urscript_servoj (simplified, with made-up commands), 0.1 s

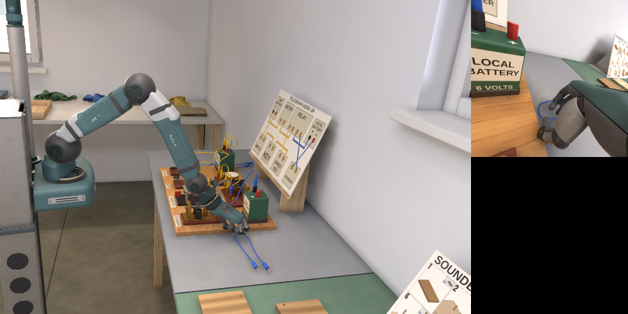R joints 29 44 109 -16 30, 599 -259 13, 29 19 -94, 61 -79 3, 9, tips 18 30 106, 18 64 107, 7 44 72. Torso joints 649. Base. Camera 38 -1443 755, 39 86 -33, 92 -39 7
servoj([0.4976, 0.7667, 1.9098, -0.2813, 0.5267])
rq_move(230)
set_thumb([0.018, 0.030, 0.106])
set_index([0.018, 0.064, 0.107])
set_middle([0.007, 0.044, 0.072])
set_torso([0.649])
set_base([0.000, 0.000, 0.0000])

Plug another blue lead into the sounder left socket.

rq_move(226)
set_thumb([0.018, 0.028, 0.106])
set_index([0.017, 0.065, 0.107])
set_middle([0.006, 0.044, 0.073])
set_base([0.000, 0.000, -0.0003])
